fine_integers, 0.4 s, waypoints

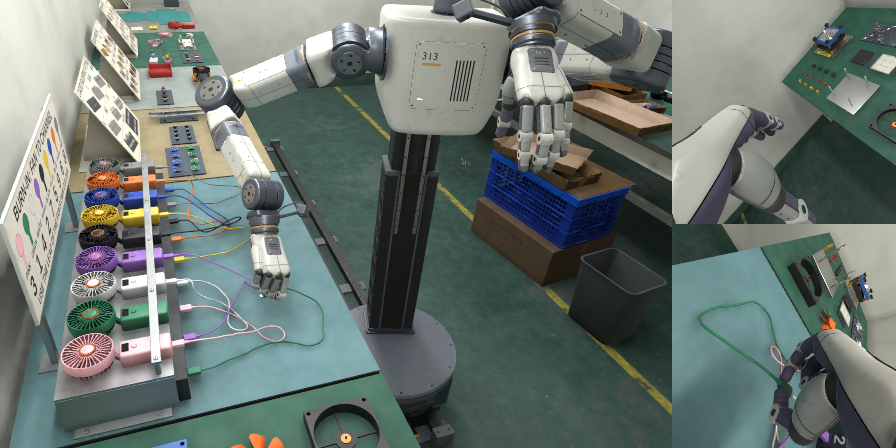R 436 -399 55, 14 -25 -96, 88 47 1, 2, tips 18 33 106, 19 56 108, 7 46 62, -10 43 56, -22 42 51. L 607 -15 498, 0 0 -100, -100 0 0, 96, tips 15 12 123, 21 -106 124, 4 -106 125, -13 -107 122, -28 -104 102. Base. Camera 1285 -321 791, -84 6 -54, 4 100 5
43566,-39907,5491,14850,24681,-2055,224,1838,3346,10645,1928,5581,10824,664,4558,6239,-1044,4257,5568,-2211,4213,5073,60664,-1547,49783,22218,-22199,-3,9600,1511,1199,12309,2106,-10568,12422,400,-10623,12529,-1251,-10687,12156,-2813,-10440,10220,0,0,0

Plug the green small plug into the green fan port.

49485,-49475,14603,16014,22984,-2098,0,1836,3721,10366,2037,4804,10366,666,4562,6227,-1068,4283,5535,-2150,4132,5100,60693,-1550,49740,22219,-22198,-7,9600,1511,1198,12309,2106,-10568,12422,400,-10623,12529,-1251,-10687,12156,-2813,-10440,10220,-2,3,1
